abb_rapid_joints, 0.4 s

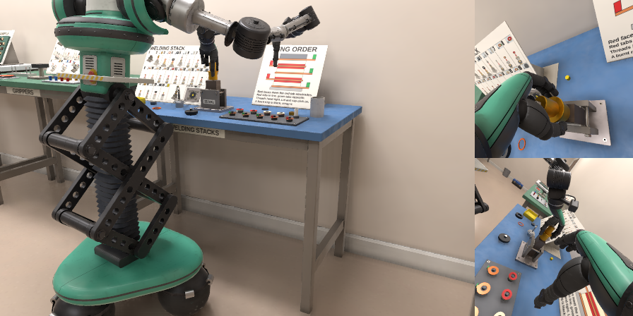R joints 42 61 -19 82 125 -95 -77, 463 -310 980, 0 43 -90, 0 90 43, 96, tips 15 -12 123, 21 106 124, 4 106 125, -13 107 122, -28 104 102. L joints 98 7 -99 96 58 -101 123, 474 -49 908, 1 -1 -100, -82 -57 0, 49, tips 15 -15 124, 23 -79 126, 6 -78 126, -10 -40 66, -22 -39 59. Torso joints 240. Base. Camera -792 -1146 1049, 76 58 -30, 61 -79 -1
T_ROB_R: MoveAbsJ [41.9,60.7,-19.2,81.5,125.5,-94.9,-77.2], vmax, fine, tool0;
T_ROB_R: g_MoveTo 96.0;
T_ROB_R: Set_thumb [15.0,-12.1,123.1];
T_ROB_R: Set_index [21.1,105.7,124.2];
T_ROB_R: Set_middle [4.0,106.3,125.3];
T_ROB_R: Set_ring [-12.5,106.7,121.6];
T_ROB_R: Set_little [-28.1,104.4,102.2];
T_ROB_L: MoveAbsJ [97.9,7.2,-99.2,95.9,58.3,-101.2,123.5], vmax, fine, tool0;
T_ROB_L: g_MoveTo 48.7;
T_ROB_L: Set_thumb [14.9,-14.8,124.4];
T_ROB_L: Set_index [23.4,-79.4,125.7];
T_ROB_L: Set_middle [6.4,-77.7,125.8];
T_ROB_L: Set_ring [-10.2,-40.0,65.9];
T_ROB_L: Set_little [-21.6,-38.7,59.3];
Set_torso [239.8];
Set_base [0.0,0.0,0.0];

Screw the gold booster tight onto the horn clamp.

T_ROB_R: MoveAbsJ [41.8,60.8,-19.2,81.7,125.5,-94.8,-77.1], vmax, fine, tool0;
T_ROB_R: Set_thumb [14.9,-12.0,123.1];
T_ROB_R: Set_index [21.1,105.6,124.2];
T_ROB_R: Set_middle [3.9,106.3,125.3];
T_ROB_R: Set_ring [-12.6,106.7,121.6];
T_ROB_L: MoveAbsJ [93.8,-2.9,-95.1,77.1,68.1,-115.9,147.0], vmax, fine, tool0;
T_ROB_L: g_MoveTo 34.4;
T_ROB_L: Set_thumb [15.0,-21.1,124.4];
T_ROB_L: Set_index [23.4,-70.6,125.8];
T_ROB_L: Set_middle [6.4,-68.5,125.8];
T_ROB_L: Set_ring [-10.2,-39.8,65.5];
T_ROB_L: Set_little [-21.3,-38.8,58.9];
